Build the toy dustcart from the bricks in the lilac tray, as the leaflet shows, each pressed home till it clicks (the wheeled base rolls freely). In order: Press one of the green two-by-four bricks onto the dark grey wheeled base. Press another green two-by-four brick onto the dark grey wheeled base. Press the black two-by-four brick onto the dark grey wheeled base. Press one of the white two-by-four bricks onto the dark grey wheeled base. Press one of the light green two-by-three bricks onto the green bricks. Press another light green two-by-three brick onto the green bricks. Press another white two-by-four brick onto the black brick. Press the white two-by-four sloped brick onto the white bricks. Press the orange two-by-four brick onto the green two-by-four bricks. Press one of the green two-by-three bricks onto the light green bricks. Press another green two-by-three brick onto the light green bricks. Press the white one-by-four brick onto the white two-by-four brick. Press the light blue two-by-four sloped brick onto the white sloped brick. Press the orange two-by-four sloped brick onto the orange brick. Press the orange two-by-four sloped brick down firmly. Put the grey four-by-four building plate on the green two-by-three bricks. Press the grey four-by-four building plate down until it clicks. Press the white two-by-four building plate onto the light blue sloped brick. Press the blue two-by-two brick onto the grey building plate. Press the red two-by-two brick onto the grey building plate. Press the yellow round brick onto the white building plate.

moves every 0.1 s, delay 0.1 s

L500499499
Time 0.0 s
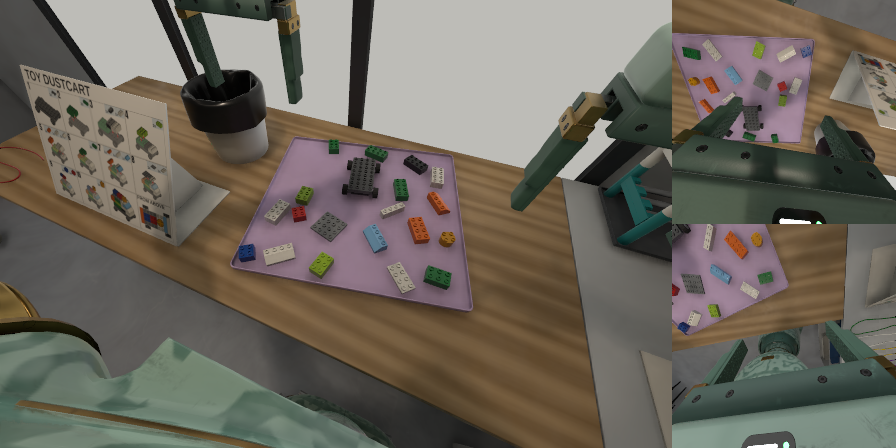C553 R555542284500600500593500463110e613498242 L472540334500600499407500536110e406501311 E522553

R500498499 L500498499
R499493498e499495499 L499493499e500492497
R499486498e498489497 L499487498e500484494
R499481498501500500500e497484496 L499481497501500500500e500478493
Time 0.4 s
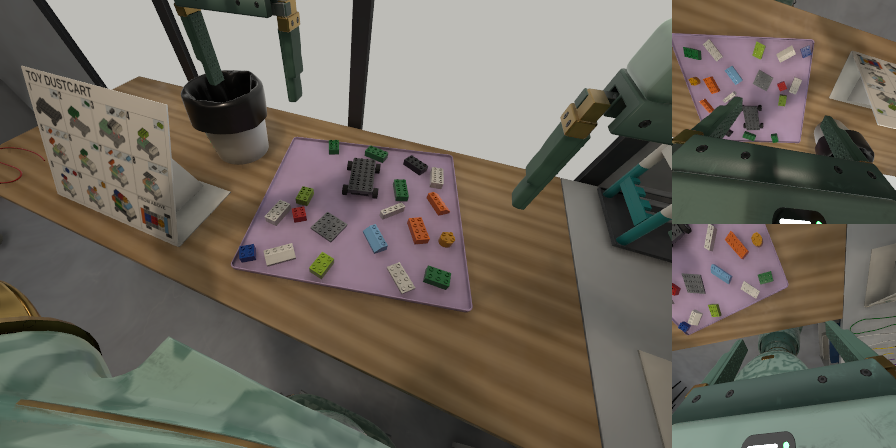C553 R555542284500600500593500463110e613498242 L472539335500600499407500536110e406501310 E522553

R500478498e497480495 L500477498e501475493
R500474499e495476494 L500473499e502472492
R500475500e495477494 L500475500e502474492
R500479500e496480495 L500479500e501478494
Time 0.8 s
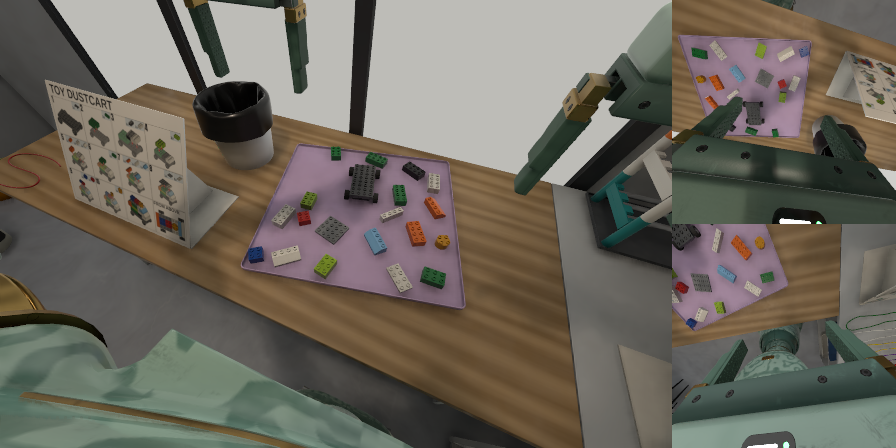C553 R557540288500600500593500463110e614499244 L474538338500600500407500536110e409499312 E522553

R500482499e497481496 L500481499e500480495
R500480499e496479496 L500480500e500478495
R500477499e495477495 L500477500e501476494
R500479499e496479496 L500478499e501478495
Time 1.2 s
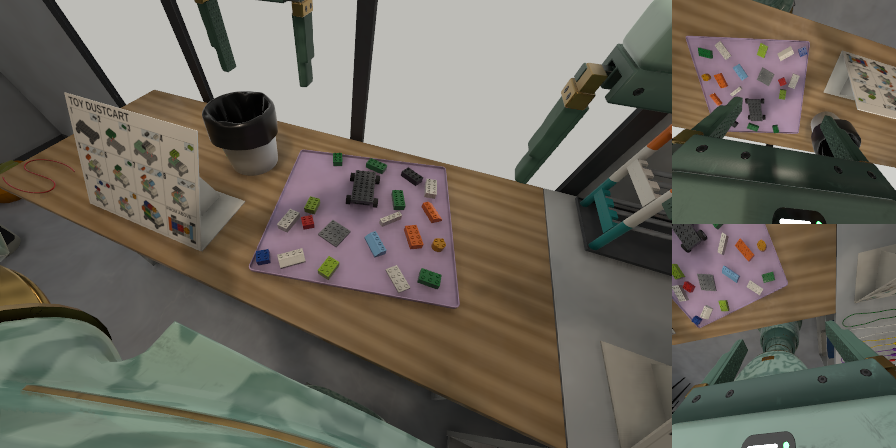C553 R558541291500600500593500463110e613499245 L475538342500600500407500536110e411498313 E522553

R500479500e496479497 L500479500e501478495
R500479500e496478497 L500479500e501478495
R500479500e496478496 L500479500e501478495
R500481500e497480497 L500481499e501479496
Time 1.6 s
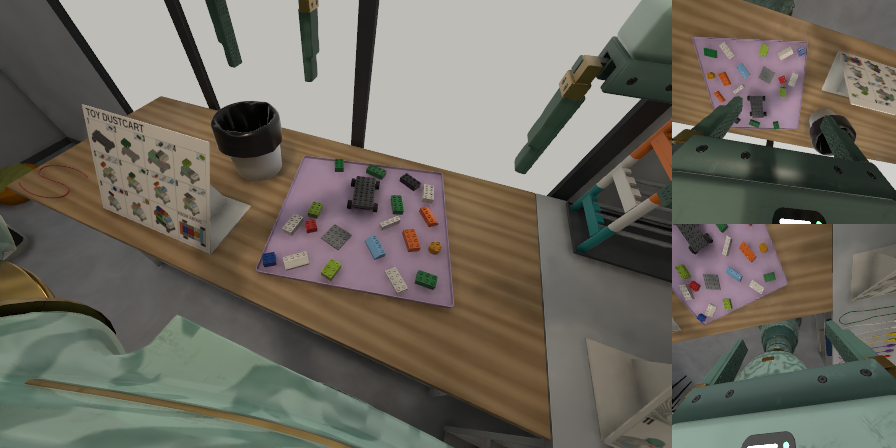C553 R559541295500600500593500463110e613498247 L476538345500600500407500536110e413497314 E522553

R500480500e497480497 L500480500e501479496
R500480500e497479497 L500480500e501479496
R500480500e497479497 L500480500e501479496
R500480500e497479497 L500480500e501479497
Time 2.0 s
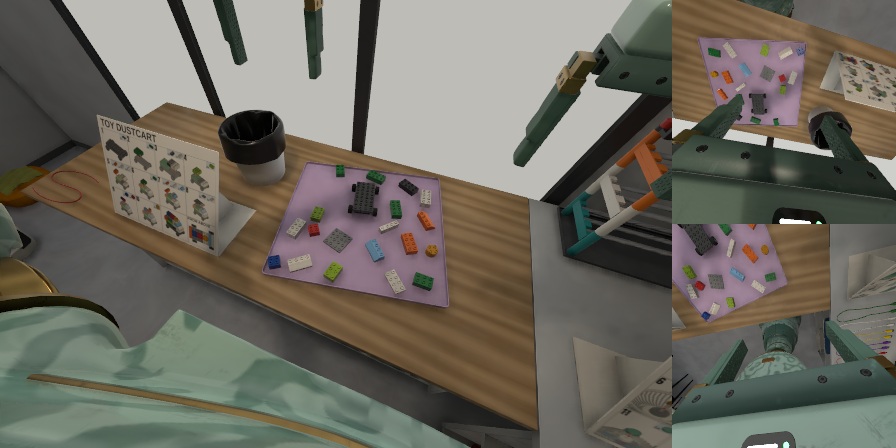C553 R560541298500600500593500463110e613498248 L477539348500600500407500536110e415497315 E522553

R500480500e497479498 L500480500e501479497
R500483500e498480498 L500482500e501480498
R501487500e499483499 L500487500e500483498
R501493500 L500494500e500490499
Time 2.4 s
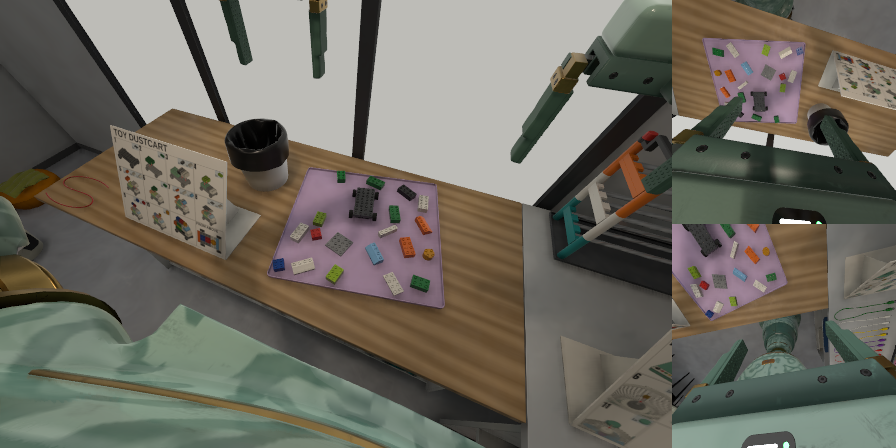C553 R562543300500600500593500463110e613499249 L479540351500600500407500536110e417497316 E522553

R500498500499500500500
hold
hold
R500498499
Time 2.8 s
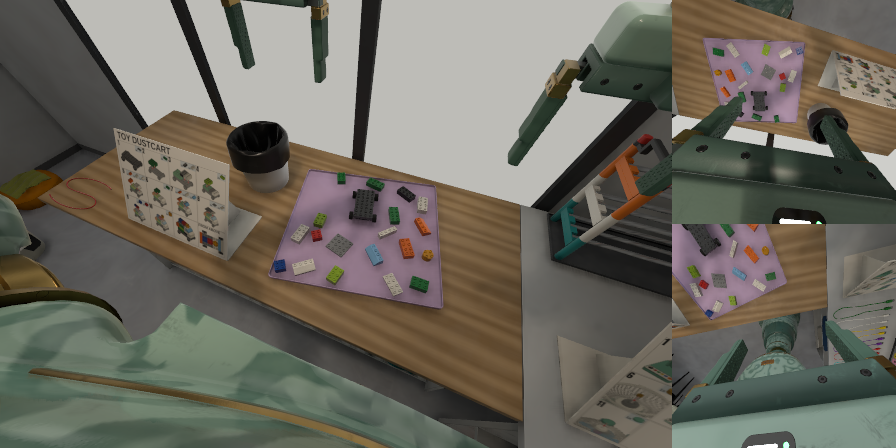C553 R562544301500600499593500463110e612498250 L479541351500600500407500536110e417496317 E522553

hold
B500500498
B501501493
B502503484
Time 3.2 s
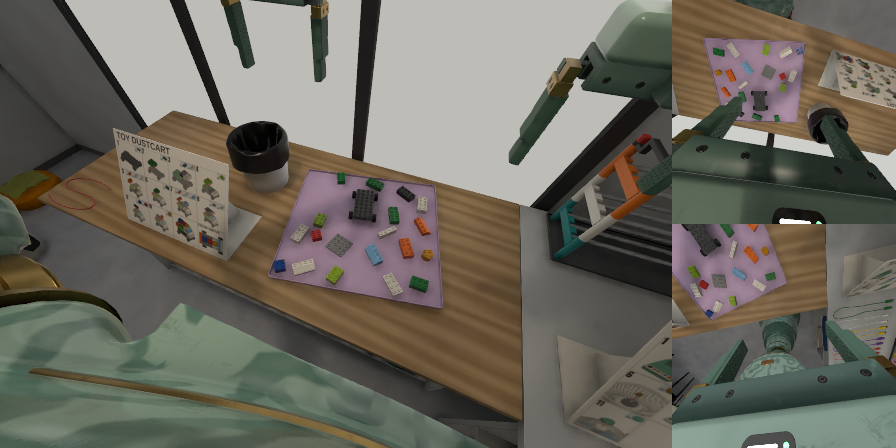C553 R562543301500600499593500463110e612498250 L479541351500600500407500536110e417496316 E522553

B503504474
B504505465
B505506457
B505507449
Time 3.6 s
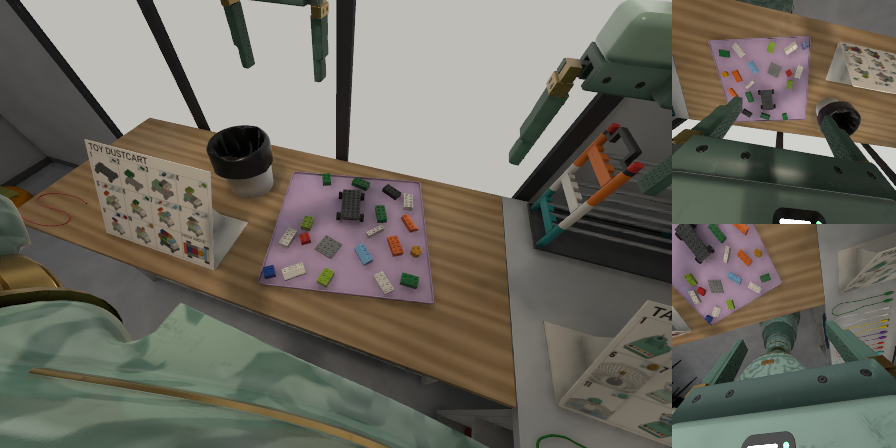C553 R562543301500600499593500463110e612498251 L479541351500600500407500536110e416496315 E522553

B506508442
B507509436
B508510430
B509510426
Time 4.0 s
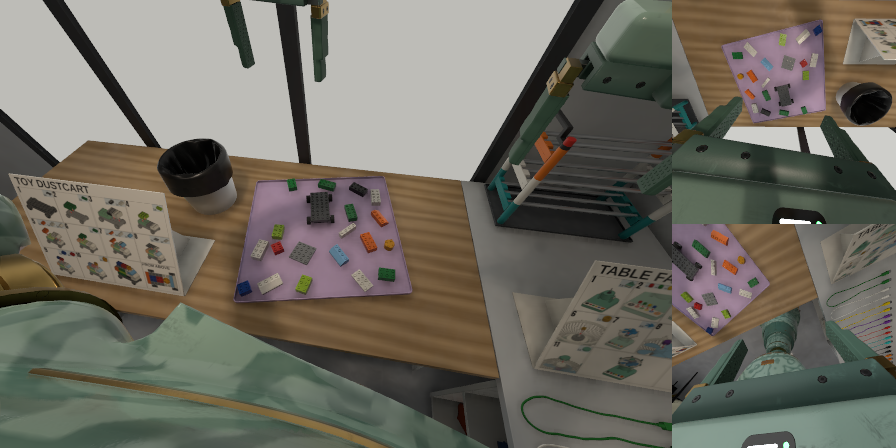C553 R562543301500600499593500463110e612498252 L479541351500600500407500536110e415496314 E522553

B509510423
B509511421
B509511420
B509511418
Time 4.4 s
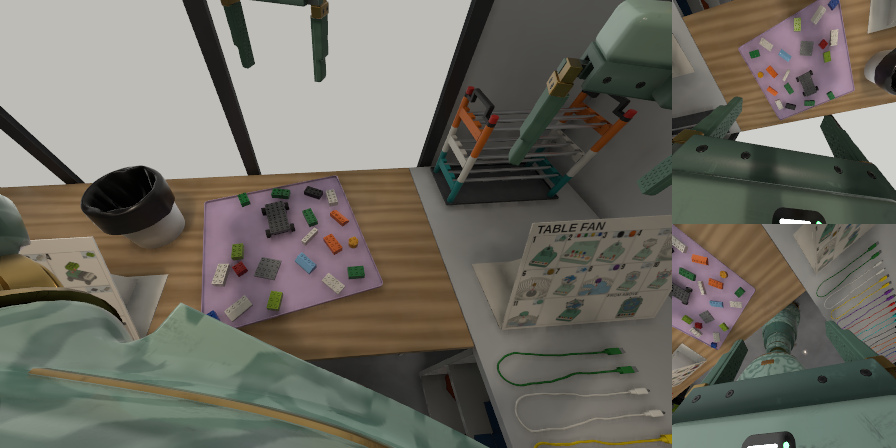C553 R562543301500600499593500463110e612498253 L479541351500600500407500536110e414496313 E522553

B509511419
B509511422
B509511425
B508510429
